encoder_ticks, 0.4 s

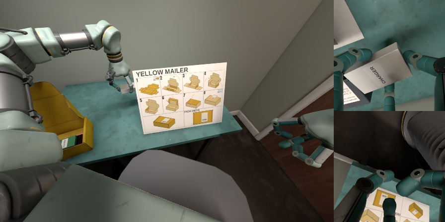R joints 99 68 -74 131 -111 120 85, 352 -277 175, 2 14 -99, -50 86 11, 9, tips 0 0 147, 16 10 109, -16 10 108. L joints 117 57 -115 94 -109 104 128, 502 378 133, 0 0 -100, -60 80 0, 54, tips 0 32 146, 32 -19 146, -31 -18 146. Torso joints 311. Base. Head 17 49. Camera 106 26 503, 62 19 -76, 30 -96 0
3171,2818,1200,3536,786,3416,3016,9,0,0,147,16,10,109,-16,10,108,3377,2692,735,3119,812,3233,3507,54,0,32,146,32,-19,146,-31,-18,146,311,0,0,2048,2243,2603

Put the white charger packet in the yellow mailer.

3169,2814,1197,3527,782,3415,3011,10,0,0,147,15,10,109,-16,9,108,3372,2686,735,3109,814,3231,3503,40,0,25,144,21,-15,143,-18,-12,142,311,-99,-41,2124,2244,2603
